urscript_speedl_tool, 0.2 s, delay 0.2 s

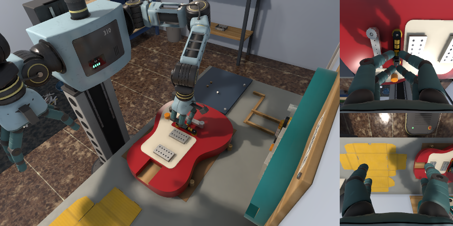R -305 363 297, 0 100 0, 60 0 80, 112, tips 19 -66 131, 19 66 131, -19 66 131, -19 -66 131. L 6 602 556, -7 100 6, -62 0 -79, 7, tips 19 12 130, 19 -11 131, -19 -8 130, -19 8 130. Base. Camera 684, -5 71 71, 100 7 0

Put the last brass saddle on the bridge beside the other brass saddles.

speedl(in_tool([0.000, 0.000, 0.000, 0.00, 0.00, 0.00]), a=5) # right
rq_move(0) # right
set_thumb([0.000, 0.000, 0.000]) # right
set_index([0.000, 0.000, 0.000]) # right
set_middle([0.000, 0.000, 0.000]) # right
set_ring([0.000, 0.000, 0.000]) # right
speedl(in_tool([0.001, 0.001, 0.014, 0.00, 0.00, 0.00]), a=5) # left
rq_move(255) # left
set_thumb([0.000, 0.000, 0.000]) # left
set_index([0.000, 0.000, 0.000]) # left
set_middle([0.000, 0.000, 0.000]) # left
set_ring([0.000, 0.000, 0.000]) # left
set_base([0.000, 0.000, 0.00])
